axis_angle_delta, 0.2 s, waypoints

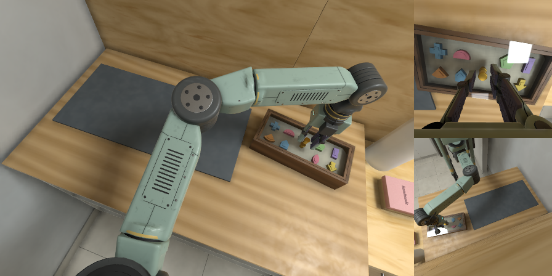R 748 -302 89, 1 1 -100, -1 -100 -1, 30. Base. Camera 321 -78 660, 48 12 -87, 33 -94 5

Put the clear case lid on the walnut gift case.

position: 0.0 0.0 0.8; rotation: 0.85 -0.51 0.12 0.1; gripper: 4.0
base: 0.0 0.0 0.0
